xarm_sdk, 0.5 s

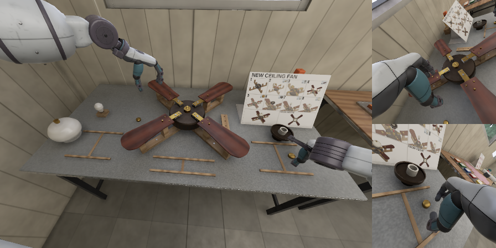R 601 -470 34, 4 -3 -100, 70 -71 5, 23, tips 24 28 133, 25 88 135, 8 55 93. L 741 271 276, 0 0 -100, -77 64 0, 78, tips 21 -9 153, 30 -107 155, 6 -108 154. Base. Camera 217 13 619, 66 11 -75, 16 -99 0
right.set_servo_cartesian([601.2, -469.6, 34.4, 177.0, -0.4, 44.8])
right.set_gripper_position(163)
right.move_thumb(24.3, 28.2, 132.6)
right.move_index(25.2, 88.2, 134.8)
right.move_middle(8.5, 54.6, 92.8)
left.set_servo_cartesian([741.5, 271.1, 275.8, -179.9, 0.0, -129.7])
left.set_gripper_position(559)
left.move_thumb(21.4, -8.9, 153.4)
left.move_index(30.0, -107.2, 154.7)
left.move_middle(5.7, -107.9, 154.3)
base.move(0.0, 0.0, 0.0)

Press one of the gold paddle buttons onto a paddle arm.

right.set_servo_cartesian([625.3, -464.2, 2.6, 177.0, -0.4, 44.8])
right.set_gripper_position(164)
right.move_thumb(24.4, 28.1, 132.7)
right.move_index(25.0, 87.5, 134.1)
right.move_middle(8.5, 54.6, 93.7)
left.set_servo_cartesian([741.6, 271.1, 275.6, -180.0, 0.0, -129.7])
left.move_thumb(21.5, -8.6, 153.4)
left.move_index(29.9, -106.9, 154.7)
left.move_middle(5.7, -108.1, 154.3)
base.move(-0.1, 0.0, 0.0)
